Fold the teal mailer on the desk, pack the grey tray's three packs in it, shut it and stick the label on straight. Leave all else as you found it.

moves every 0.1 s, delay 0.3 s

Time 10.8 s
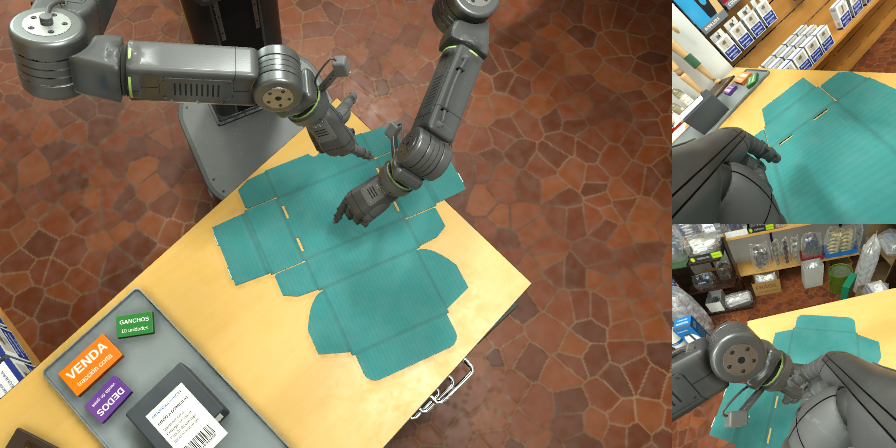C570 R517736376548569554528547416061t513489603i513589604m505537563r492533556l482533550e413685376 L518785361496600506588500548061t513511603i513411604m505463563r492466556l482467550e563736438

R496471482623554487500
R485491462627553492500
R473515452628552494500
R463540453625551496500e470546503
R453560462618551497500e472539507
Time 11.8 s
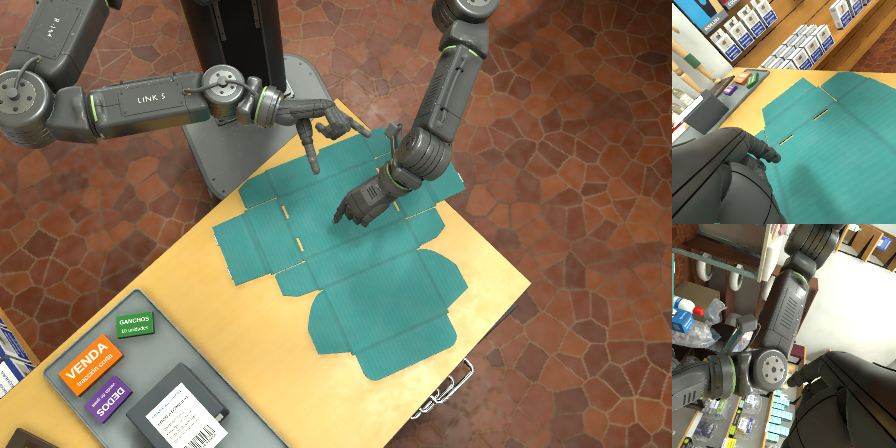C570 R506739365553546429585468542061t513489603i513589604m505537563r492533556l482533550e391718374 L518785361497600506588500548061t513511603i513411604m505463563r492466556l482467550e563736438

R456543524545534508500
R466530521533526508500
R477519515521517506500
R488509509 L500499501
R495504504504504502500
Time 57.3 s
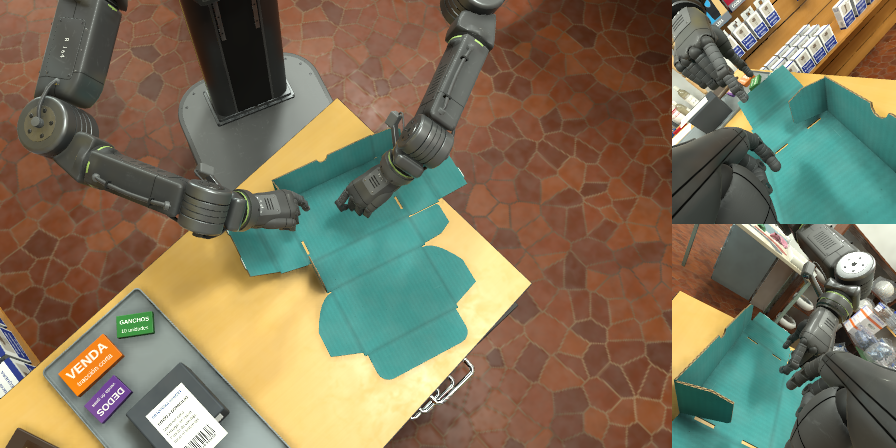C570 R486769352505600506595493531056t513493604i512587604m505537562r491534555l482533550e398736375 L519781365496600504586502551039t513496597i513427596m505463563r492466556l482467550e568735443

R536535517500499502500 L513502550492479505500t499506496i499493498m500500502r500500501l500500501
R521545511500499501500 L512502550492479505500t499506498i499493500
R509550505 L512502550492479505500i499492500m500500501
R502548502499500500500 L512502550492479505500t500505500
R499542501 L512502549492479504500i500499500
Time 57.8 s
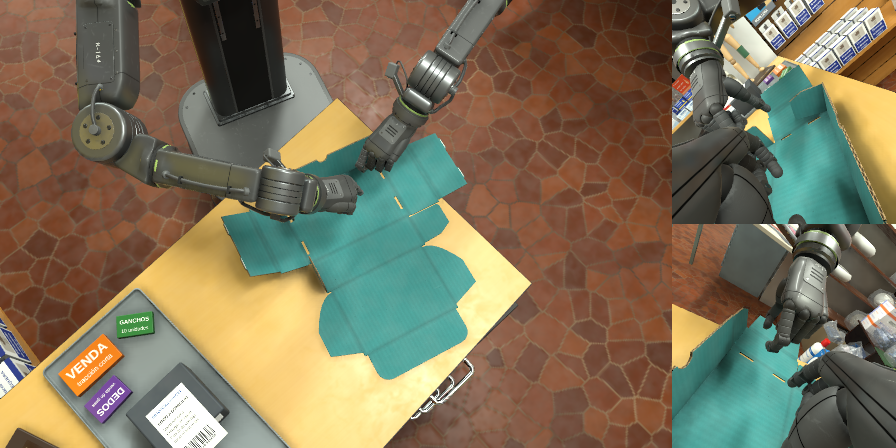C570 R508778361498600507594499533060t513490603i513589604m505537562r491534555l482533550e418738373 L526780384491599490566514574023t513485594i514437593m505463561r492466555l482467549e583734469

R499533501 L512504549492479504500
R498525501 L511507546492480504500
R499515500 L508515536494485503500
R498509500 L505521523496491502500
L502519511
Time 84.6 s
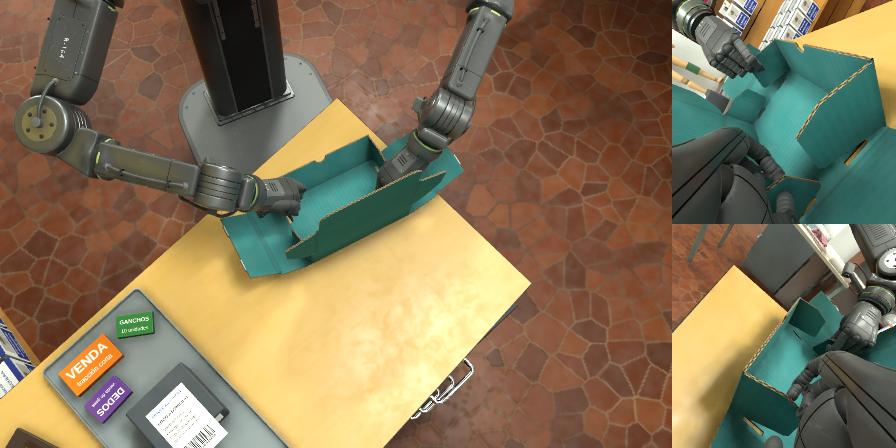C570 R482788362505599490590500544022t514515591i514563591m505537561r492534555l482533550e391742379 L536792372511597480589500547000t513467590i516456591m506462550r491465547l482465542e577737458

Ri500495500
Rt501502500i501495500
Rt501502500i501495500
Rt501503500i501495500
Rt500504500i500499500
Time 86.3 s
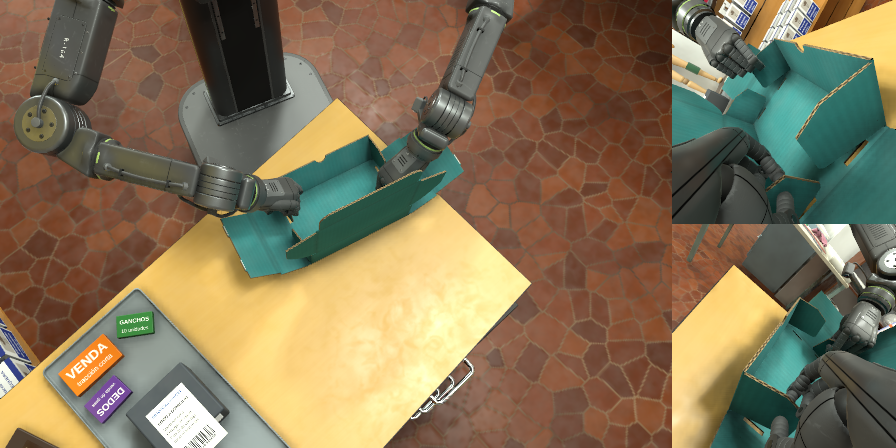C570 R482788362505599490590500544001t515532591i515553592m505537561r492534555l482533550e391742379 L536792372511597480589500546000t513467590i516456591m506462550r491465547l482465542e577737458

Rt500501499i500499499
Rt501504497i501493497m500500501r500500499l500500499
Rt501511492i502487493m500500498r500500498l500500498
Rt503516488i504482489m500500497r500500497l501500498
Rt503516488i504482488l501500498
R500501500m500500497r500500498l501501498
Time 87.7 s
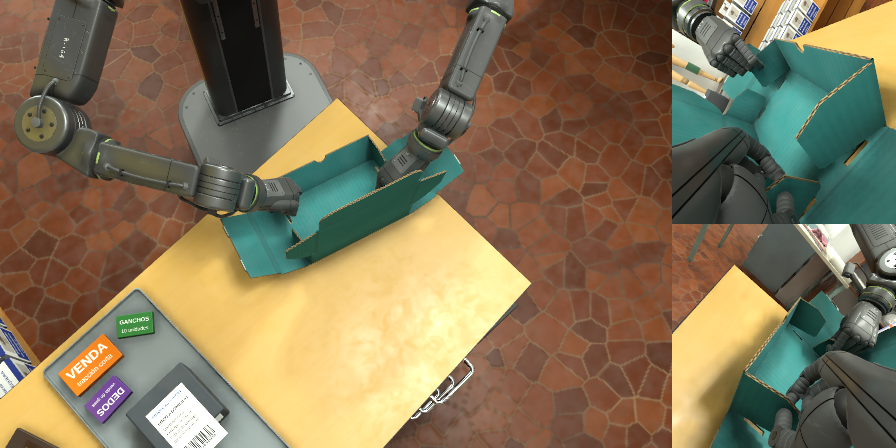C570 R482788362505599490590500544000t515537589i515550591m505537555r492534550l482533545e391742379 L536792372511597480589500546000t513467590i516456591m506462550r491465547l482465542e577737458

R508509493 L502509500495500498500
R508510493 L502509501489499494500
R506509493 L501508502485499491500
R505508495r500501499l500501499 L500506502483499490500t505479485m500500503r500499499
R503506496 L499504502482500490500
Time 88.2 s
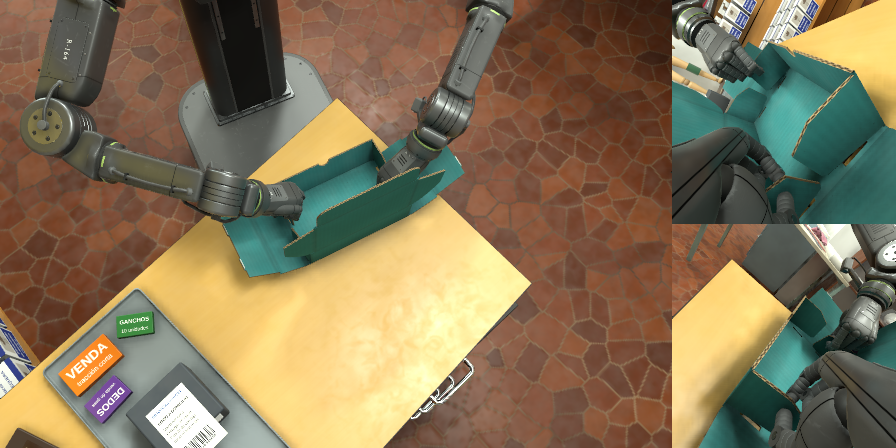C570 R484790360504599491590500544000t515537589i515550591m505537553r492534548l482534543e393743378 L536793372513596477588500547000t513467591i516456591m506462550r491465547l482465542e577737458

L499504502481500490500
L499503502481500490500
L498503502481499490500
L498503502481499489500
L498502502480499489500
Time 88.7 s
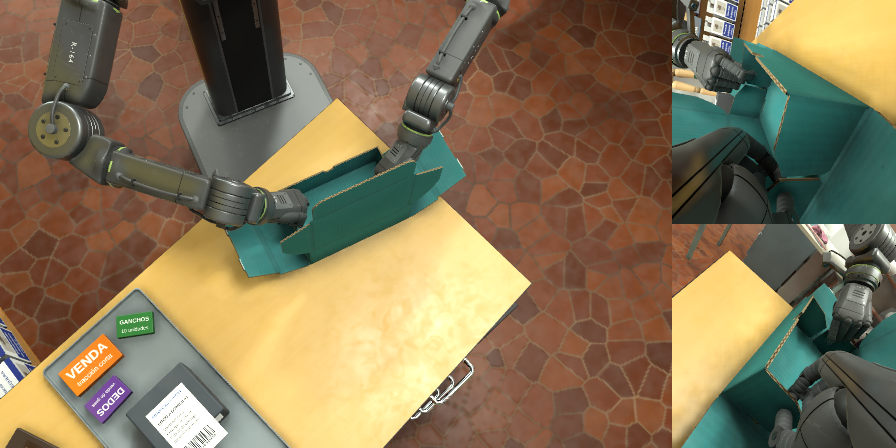C570 R486792358504599491590500544000t515537589i515549591m505538553r492535547l482535542e396745378 L537793372527584453588499548000t513467591i516456591m506462552r491464547l482465542e580739465

L499502501480499489500
L499502501480499489500
L500502501480499489500
L500502501481499489500
L500501501487499492500
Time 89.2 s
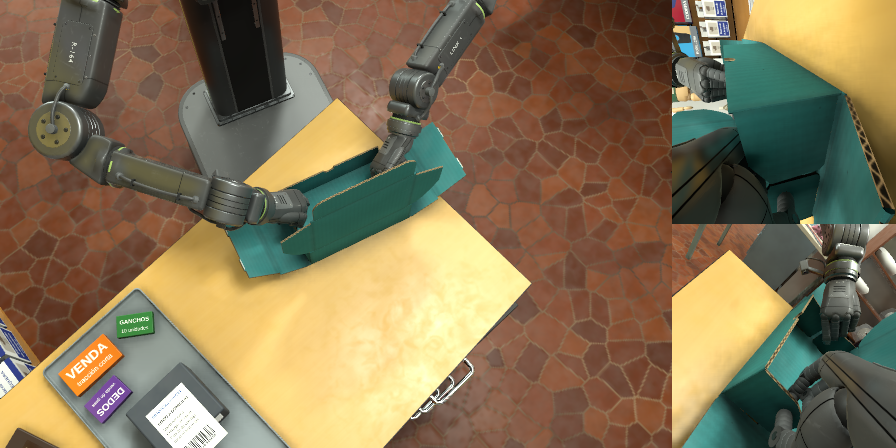C570 R486792358505599491590500544000t515537589i515549591m505538553r492535547l482535542e396745378 L537793371537565434587500549000t513467591i516456591m506462553r491464547l482465542e578749473

hold
L500505502496500497500
hold
hold
hold
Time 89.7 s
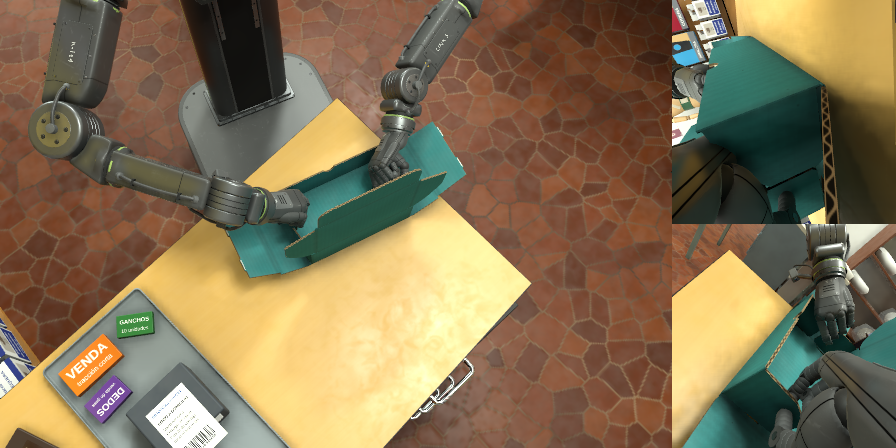C570 R486792358505599491590500544000t515537589i515550591m505538553r492535547l482535542e396745378 L537792371545546423586500550000t514467591i516456591m506462552r491464547l482465542e574758479

Rt502509495i502490495
Rt500500501i500499500
Rt500499500i500501500
Rt500498500i500502500
Rt500497500i500503500
Rt500497500i499503500
Rt499488501i498508500m500499503r500499503l500499503
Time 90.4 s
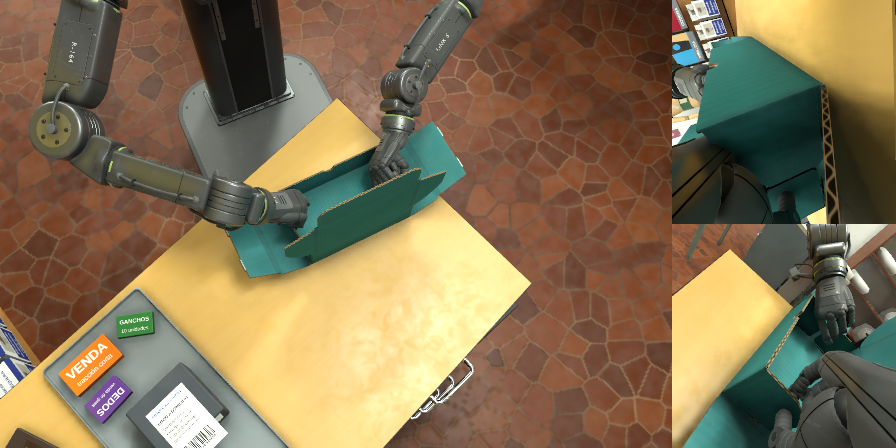C570 R486793358504599491590500544000t515537589i515550591m505538553r492535547l482535542e396745378 L537792371545547424586500550000t514467591i516456591m506462552r491464547l482465542e574758479

Rt499486502m500498505l500499502
Ri499504501m500499508r500498504l501498505
R500500501t500493501r500499505l500499502
Rt500497500m500500506
Rm500501507l500500501
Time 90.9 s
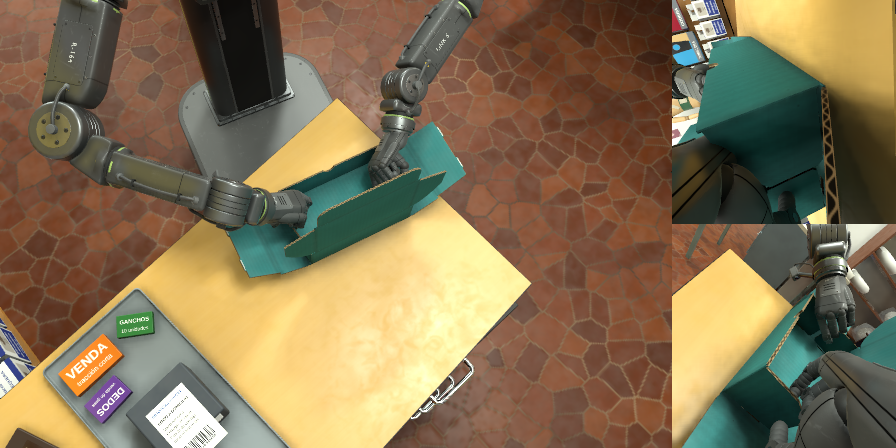C570 R486793358504599491590500544010t514524590i514559591m505536556r492534550l481534545e396745378 L537792371545547424586500550000t514467591i516456591m506462552r491464547l482465542e574758479

Rm500501507
Ri500501500m500502507r500500501
Rm499503507l500500501
Rl500500501
Rl501500502
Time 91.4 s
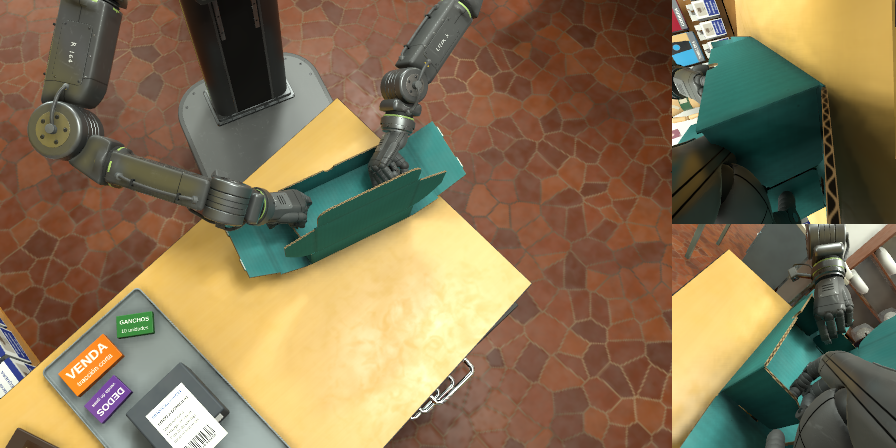C570 R485792358505599491590500544014t514520591i514558592m506535562r492533554l482533547e396744378 L537792371545547424586500550000t514467591i516456591m506462552r491464547l482465542e574758479

hold
R500501501m500502504l500500501
R500491501m500502503l500500501
R500479501500500500500
R498467500501501500500
R494461497503503499500m500499498
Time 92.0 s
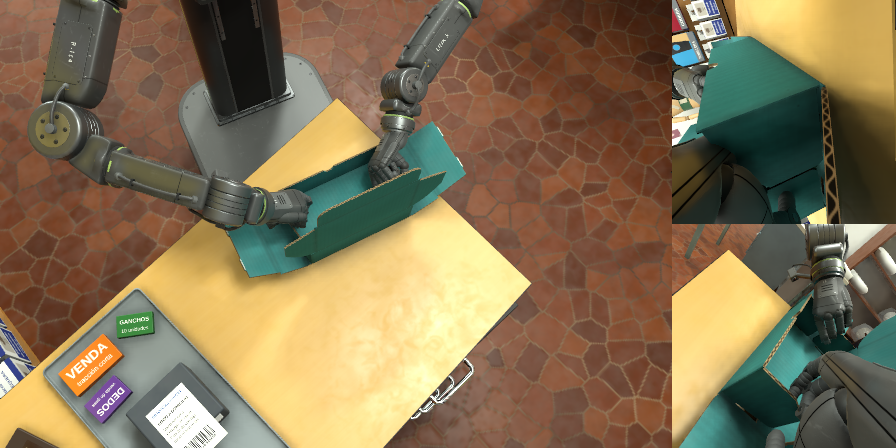C570 R486792358505599491590500544016t514520591i514560592m505536564r492533555l482533549e396744378 L537792371545547424586500550000t514467591i516456591m506462552r491464547l482465542e574758479

R484463490507507498500m500498497
R474468483511512497500
R466472478514515496500m500500498
R464475477516517496500m500500498
R465478478515518496500e475490507
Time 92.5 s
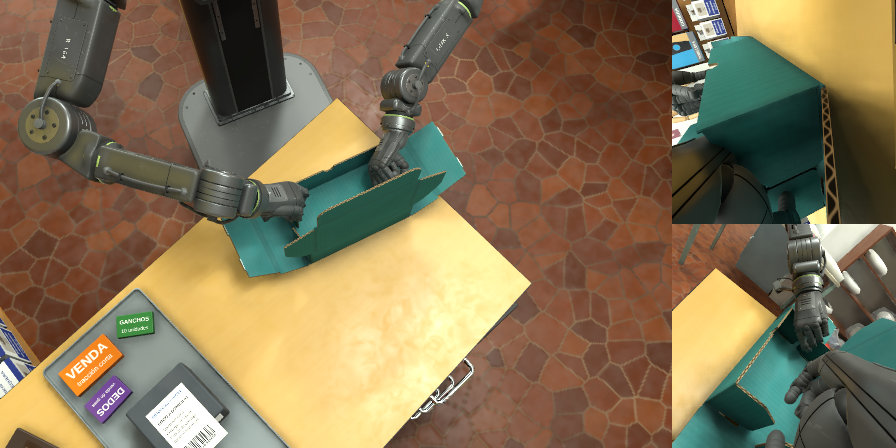C570 R483779357505600494591498541016t514520591i514560592m505537565r492533555l482533550e393740377 L537792371545547424586500550000t514467591i516456591m506462552r491464547l482465542e574758479

R469482480514519496500e476490508
R474487483513519496500
R479491486512520496500
R483496489511521496500
R485499491510521496500
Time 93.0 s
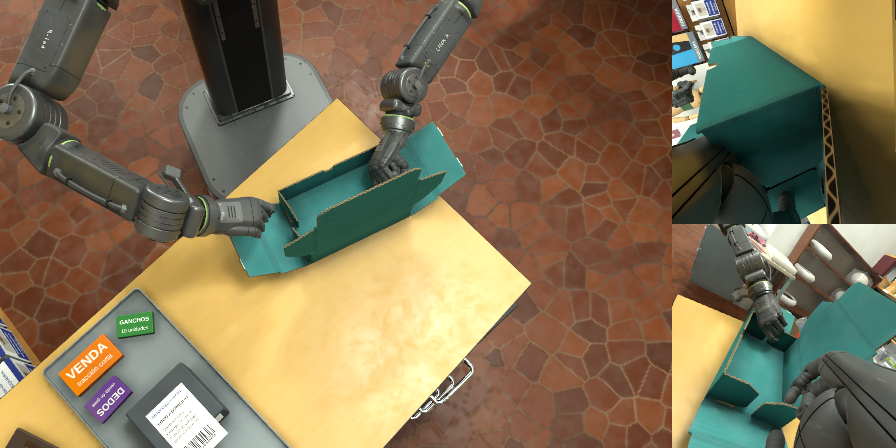C570 R470770349512599511597487518016t514520591i514560592m505537562r492533555l482533550e382736380 L537792371545547424586500550000t514467591i516456591m506462552r491464547l482465542e574758479

R487500492510521497500
R488501492510521497500
R489502493510522497500
R489503493509522497500
R490503494509521497500
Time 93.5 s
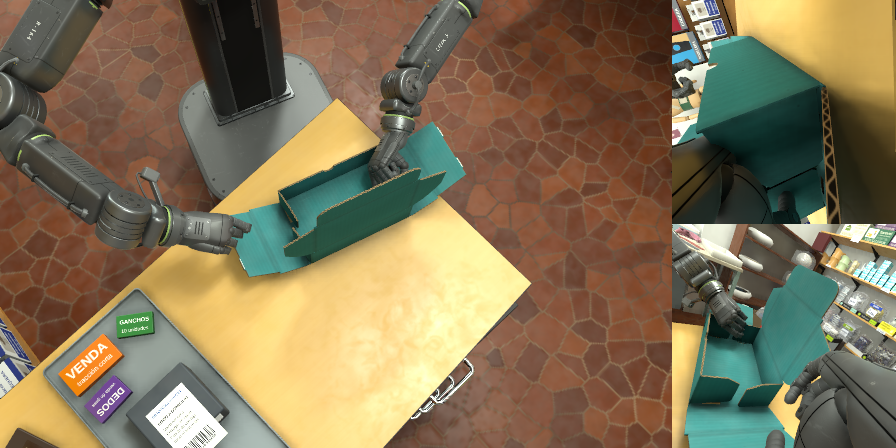C570 R461767343524594523596480482016t514520591i514560592m505536562r492533555l482533550e374734385 L537792371545547424586500550000t514467591i516456591m506462552r491464547l482465542e574758479

R490503494509521497500
R490503494509521497500
R490503494509522497500
R490503494509522497500
R491503495508521497500
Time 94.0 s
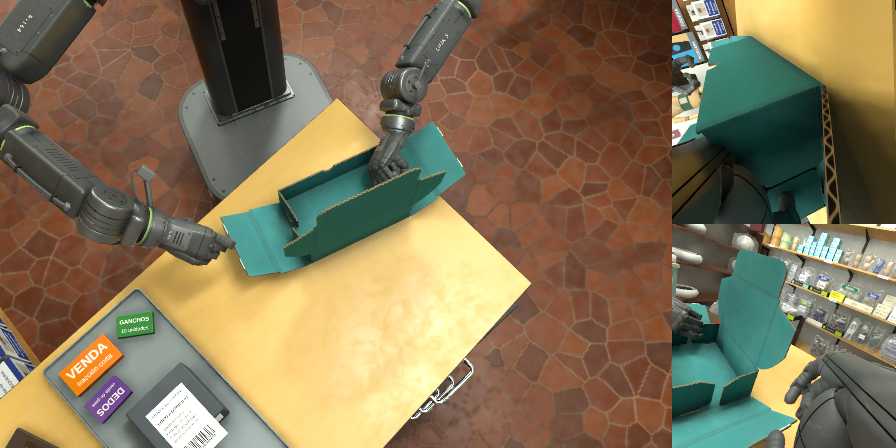C570 R457768340537589527584480450016t514520591i514560592m505536562r492533555l482533550e367733390 L537792371545547424586500550000t514467591i516456591m506462552r491464547l482465542e574758479

R494502497506514498500
hold
hold
R500500501500501500500
hold
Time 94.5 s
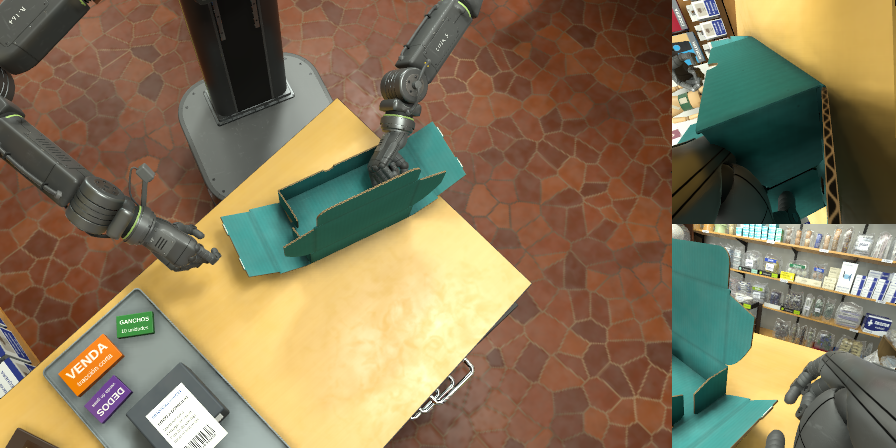C570 R453769338549584525564485425016t514520591i514560592m505536562r492533555l482533550e362730394 L537792371545547424586500550000t514467591i516456591m506462552r491464547l482465542e574758479

hold
R501499501
hold
hold
Rt500500501i500500501m500500501
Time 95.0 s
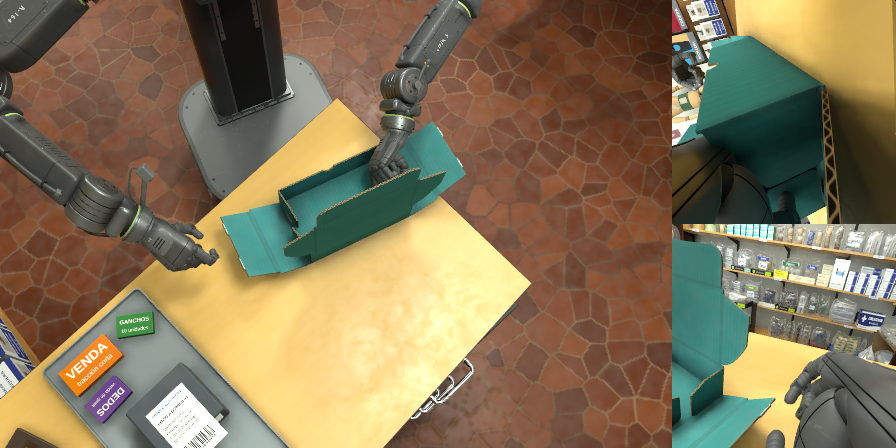C570 R453769337550583525562486423016t514520591i514560592m505536562r492533555l482533550e361730394 L537792371545547424586500550000t514467591i516456591m506462552r491464547l482465542e574758479

Rt501495507i500507508m500501510r500499504l500499501
Rt500485513i501518513m499508527r499502523l501497511
Rt502474512i502524511m499532540r497523543l499508532
Rt500475506i504520505m499550532r497546543l495535539
Rt498484500m499545516r498554524l493553526
Rt498493498i502505499m500523502r500532507l495545507
Rm500510499r501516498l499524496
Rr500507498l500510496
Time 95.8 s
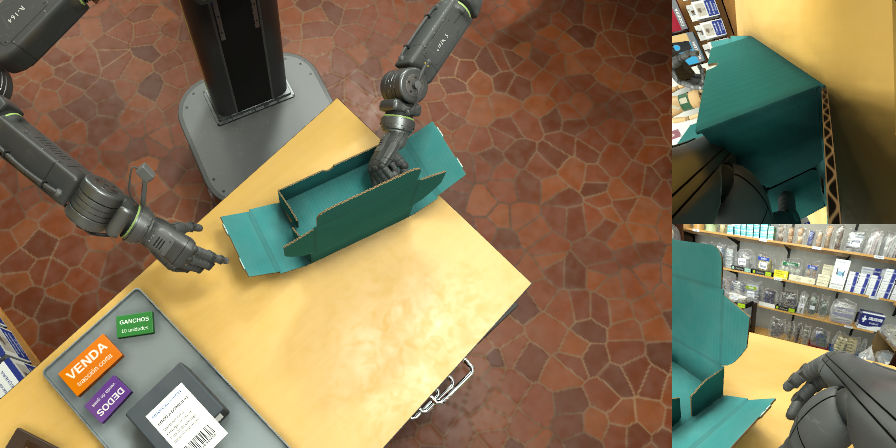C570 R453769338549583525562486423054t515501605i515582606m503552597r490541589l483533572e361730394 L537792371545547424586500550000t514467591i516456591m506462552r491464547l482465542e574758479

Rm500503500l500505497
R500501500t499507501i500495501m500497500r500499500l500498501
R500509500t500513501i500490501m500490500r500492500l500493504
R501519501t500516501i500486501m500488500r500487500l500489504
R501526501t500513500i500488500m500488500r500488500l500490503
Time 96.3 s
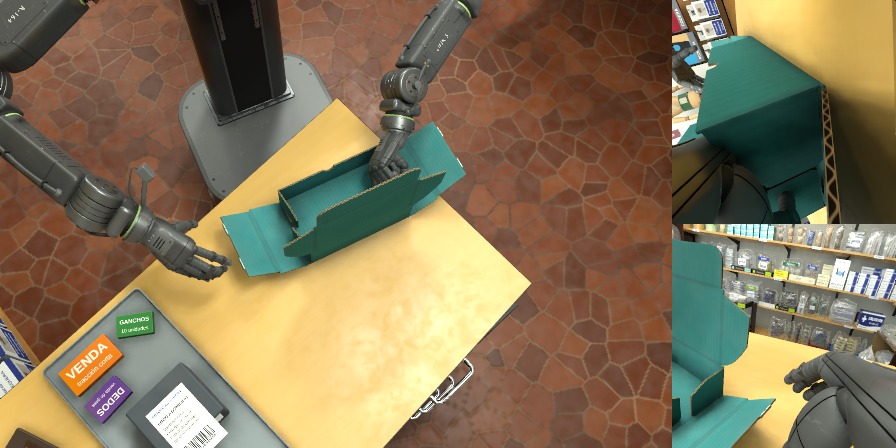C570 R453769338549583525562486423081t513489603i518589604m503589605r489588602l477585587e361730394 L537792371545547424586500550000t514467591i516456591m506462552r491464547l482465542e574758479

R502528501t500506500i500495500m500489500r500489500e504507498
R502527502t500504500i500496500m500495500r500495500
R504525503i501500500m500499500r500496500
R505522504t500509500i500496500m500501500
R506521504t500501500i500499500m500498500
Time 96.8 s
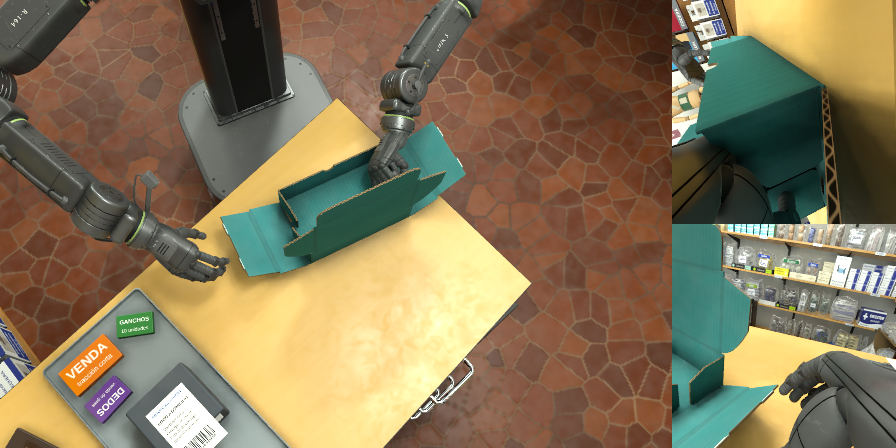C570 R453777337550583525563486423054t513507604i517573605m503574605r489574602l477573592e362733394 L537792371545547424586500550000t514467591i516456591m506462552r491464547l482465542e574758479

R506520504t500505500i500497500m500498500
R506519503t500497500i500499500m500497500
R505513503
R503507502m500499500
hold
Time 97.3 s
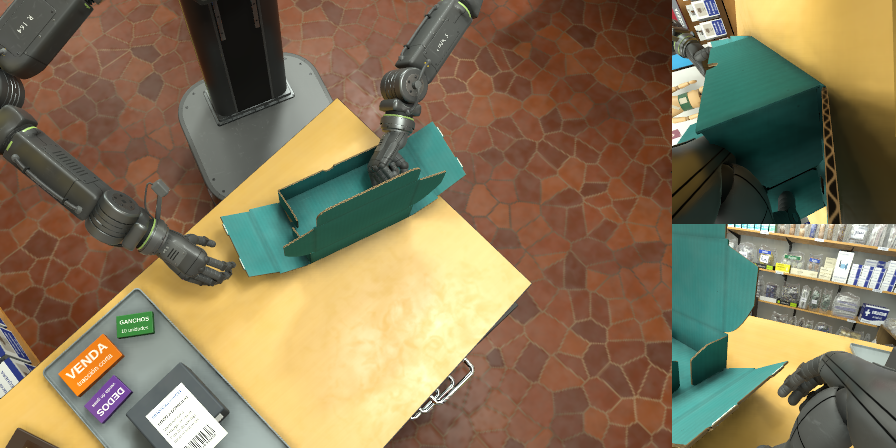C570 R455787338550583525562486423047t513512604i518571605m503571605r489570602l477572592e364736393 L537792371545547424586500550000t514467591i516456591m506462552r491464547l482465542e574758479

hold
Rt500499500
hold
R504499503
R511499506
R516496509498497500500
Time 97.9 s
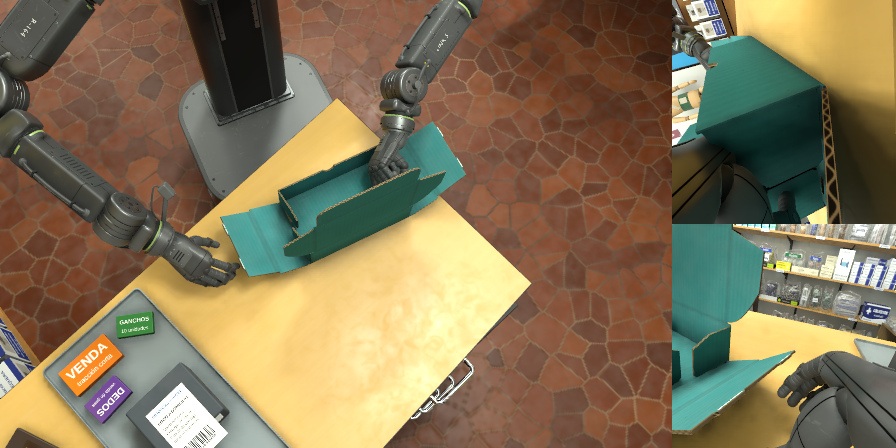C570 R456790339549583525562486423048t513509604i518570605m503570605r489570602l477572592e365738393 L537792371545547424586500550000t514467591i516456591m506462552r491464547l482465542e574758479

R516489508493490500500
R512485506490485499500
R509482504488481499500
R509483504487480498500
R509485503487479498500
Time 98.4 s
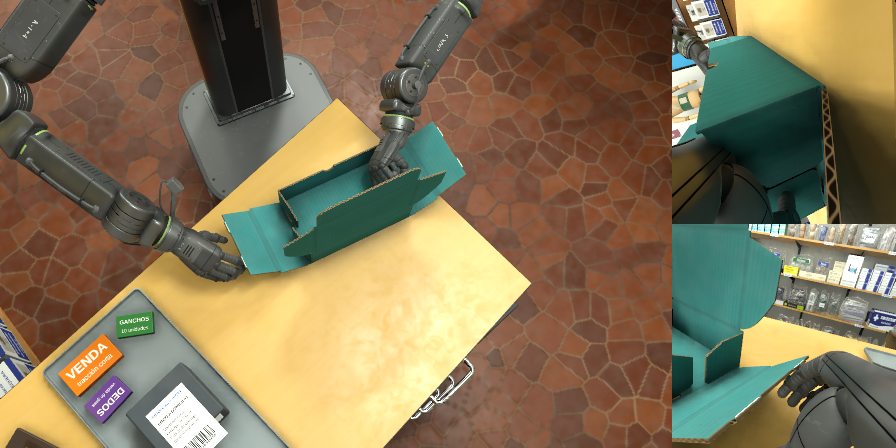C570 R460789341548584524565484426048t513509604i518570605m503570605r489570602l477572592e367739392 L537792371545547424586500550000t514467591i516456591m506462552r491464547l482465542e574758479

R509487503488479498500
R509488502489479498500
R510489503489479497500
R511489503489479496500
R513490503489479496500
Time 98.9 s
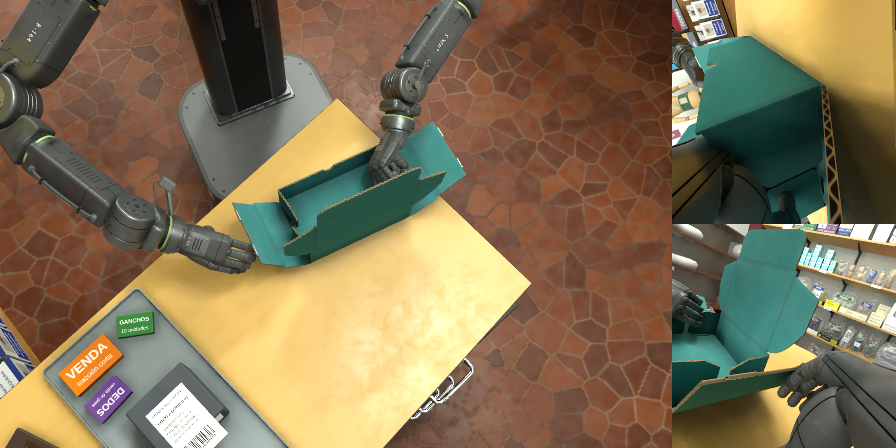C570 R464782342543588522584470455048t513509604i518570605m503570605r489570602l477572592e370741390 L537792371545546424586500550000t514467591i516456591m506462552r491464547l482465542e574758479

R515491504490479495500
R516491505490479494500e523506489
R517492505491479493500
R519493507491479492500
R524494509492480490500
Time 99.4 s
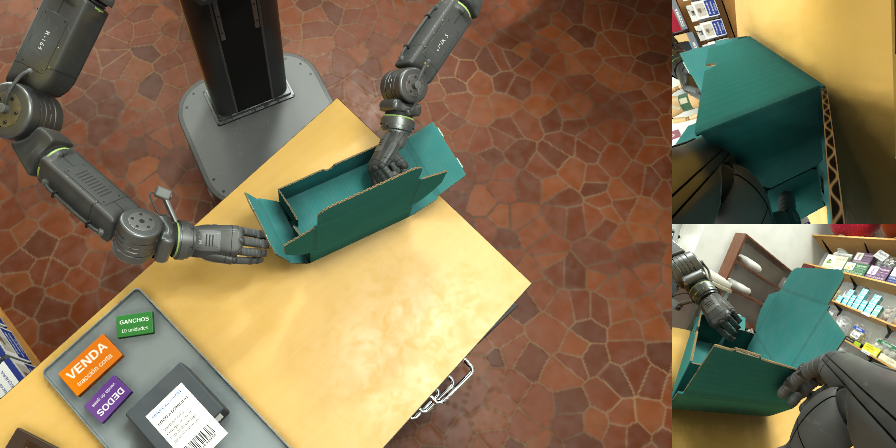C570 R468779343541589521591461486048t513509604i518570605m503570605r489570602l477572592e377745387 L537792371545546423586500550000t514467591i516456591m506462552r491464547l482465542e574758479

R528496512494482489500
R532499515495484487500
R531502519496488486500m500501500
R525508523497494486500
R519512523498499489500
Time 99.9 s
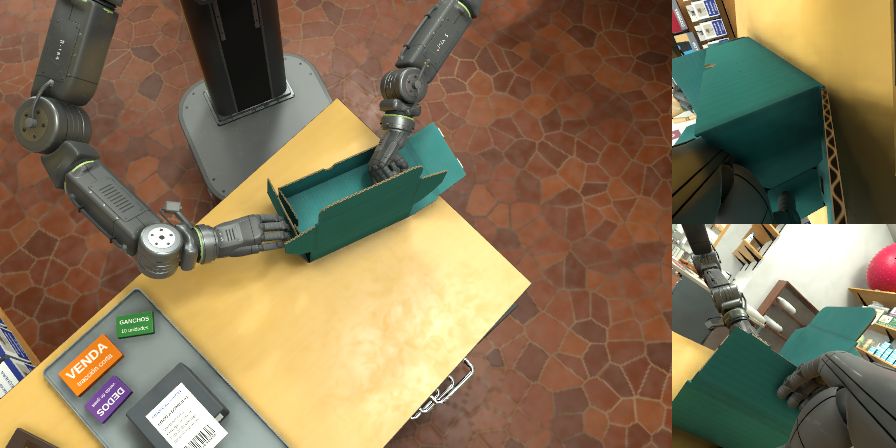C570 R477776346546586523585450518048t513509604i518570605m503569605r489570602l477572592e388749383 L537792371545546423586500550000t514467591i516456591m506462552r491464547l482465542e574758480

R516515518499501492500i500502500e503515508
R514515512498501499500
R512513507496500508500i500503500
R509509504494500515500i501503500
R507506503492500519500
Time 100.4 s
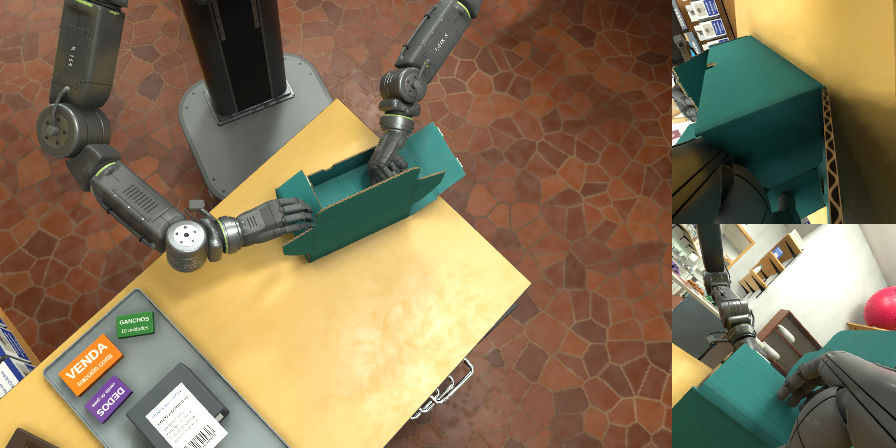C570 R488779354559577524572436528047t513509604i517568605m503570605r489570602l477572592e394757385 L537792371545546424586500550000t514467591i516456591m506462552r491464547l482465542e574758479

R505506503492500520500i501500500
R505506502492500521500i500499500m500501501
R505506502492500521500
R506506502491500521500
R506507503491500520500
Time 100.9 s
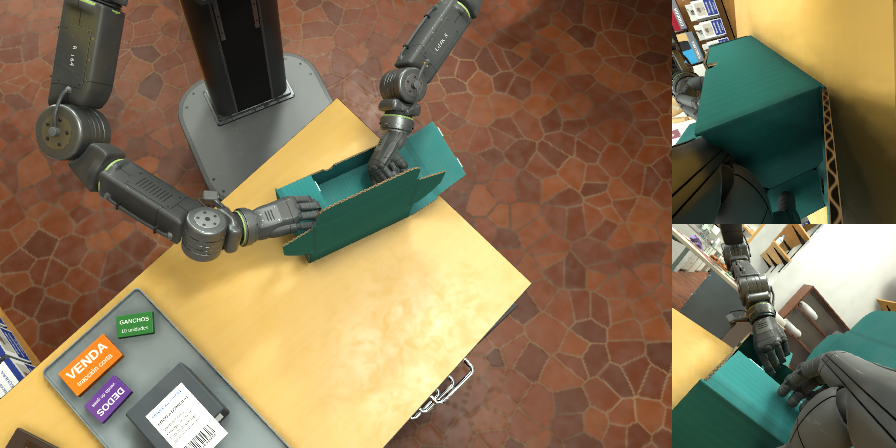C570 R491783356540590516584457533049t513509604i518571605m503569605r489570602l477572592e395752382 L537792371545546424586499551000t514467591i516456591m506462552r491464547l482465542e574758479

R506507502491500520500
R505509502492500520500e520483489
R504512502492500520500
R503512502493500516500
R502508501495500510500
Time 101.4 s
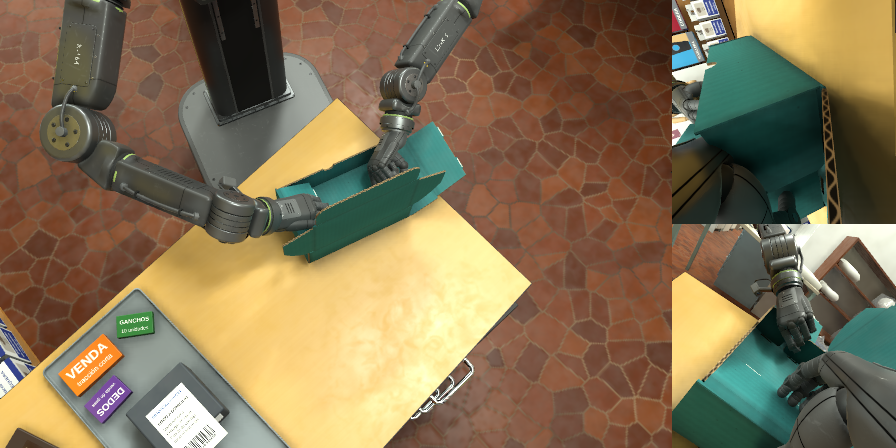C570 R492786356514599506592485537049t513509604i518570605m503571605r489570602l477572592e401745377 L537792371545546424586500551000t514467591i516456591m506462552r491464547l482465542e574758479

Rm500499500
hold
Rm500498500
hold
R500501501t500503500i500497500m500499500r500498500l500498500
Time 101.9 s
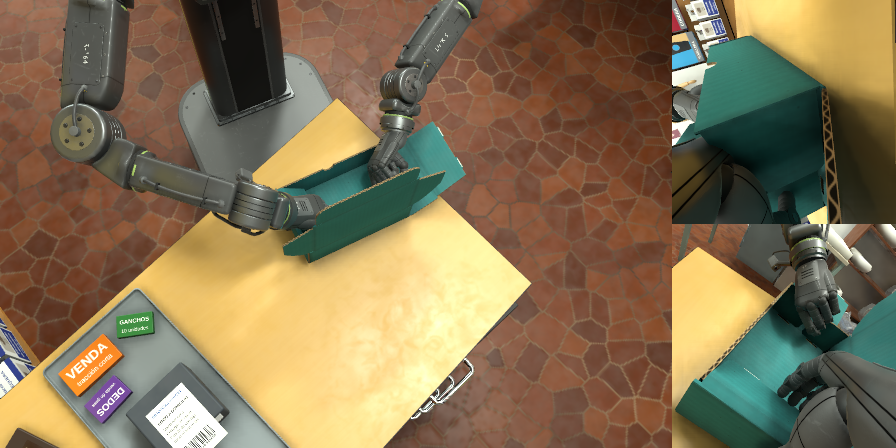C570 R493790356494600497593507537049t513508604i518570605m503571605r489570602l477572592e407741375 L537792371545546424586500551000t514467591i516456591m506462552r491464547l482465542e574758479

R498504502500497500500t500505500i500495500r500495500l500495500
R496507504500494500500t500501500i500495500
R495509503501495500500t500505500i500497500m500498500r500496500l500496500
R495509502501497499500t501508500i500497500
R495507500501499498500i500496500m500497500r500497500l500497500
R496505499501500498500t500507499i500495499m500497499r500499500l500497500
R498503499501500498500t500507499i500494499m500496499r500498500l500497500
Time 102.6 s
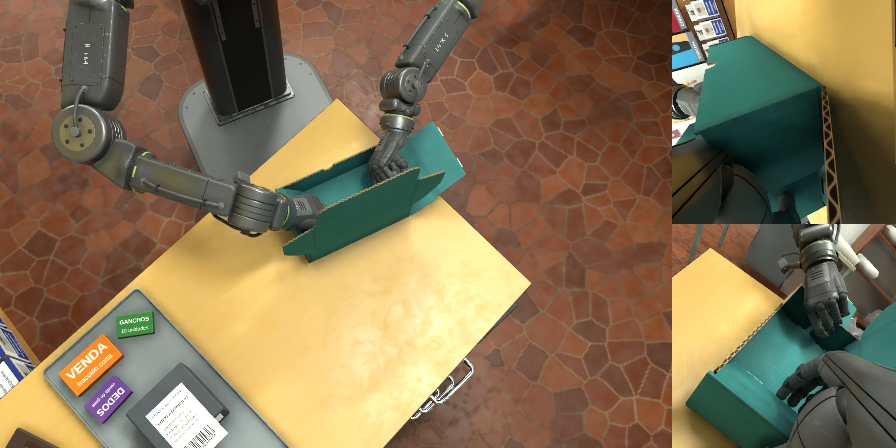C570 R492792357494600497591506542044t513511604i518567605m503569605r489565602l477567592e407742375 L537792371545546424586500550000t514467591i516456591m506462552r491464547l482465542e574758479

R499502500t500507499i500493500m500496500r500497500l500497500
Rt500508499i500493500r500498500l500497500
Rt500509498i500493499m500497500r500498500
Rt500511498i500492498m500496499r500498500l500497500
Rt501513497i499492498m500496499
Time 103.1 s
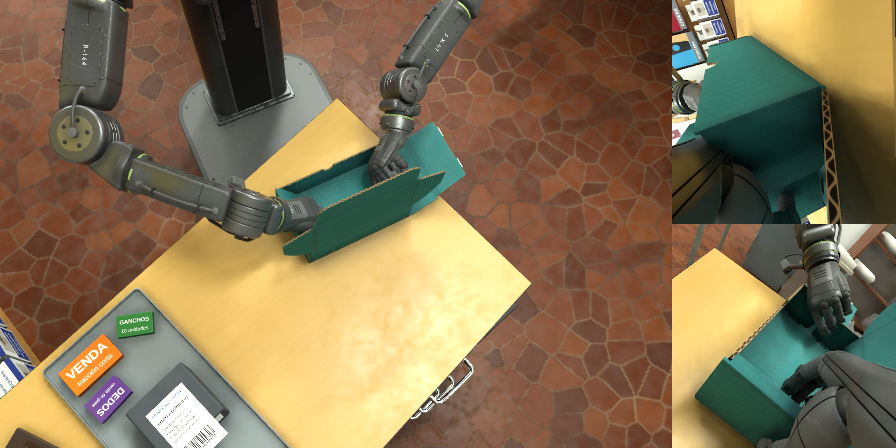C570 R490794357497600499591503542033t513518604i518563605m503564605r489563602l477562592e405743376 L537792371545546424586500550000t514467591i516456591m506462552r491464547l482465542e574758479

Rt501514497r500498499l500498500
Rt501515497i500493499m500497500r500498499l500498500
R500499500501500497500t501516496r500498500
R499499500502500495500t502518496i500493499m500497500l500498500
R498499499504500491500t502519494i500492498m500497499r500499500l500498500
